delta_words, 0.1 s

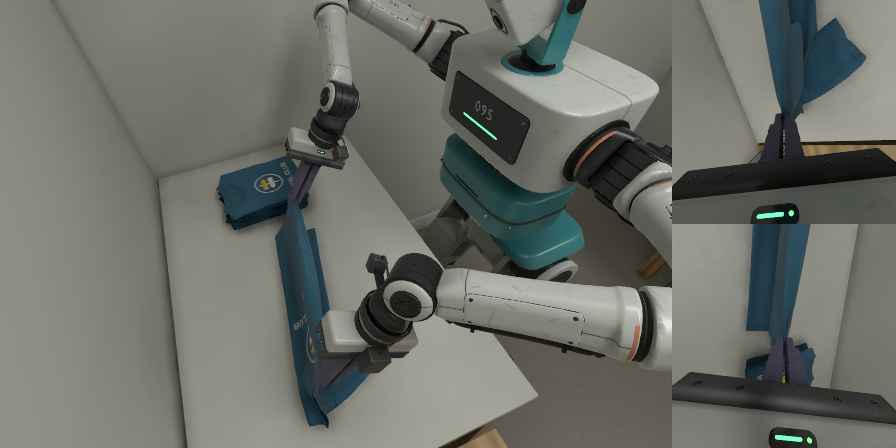R -130 592 616, -45 89 -9, -87 -46 -17, 5. L -48 591 198, -45 89 -9, 87 46 18, 4. Base. Camera 747, -4 75 66, 100 6 0

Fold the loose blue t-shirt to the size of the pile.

R right 13 down 13 away 3 tipleft 1 close 5 L right 13 down 13 away 3 tipleft 1 close 3 B500500500
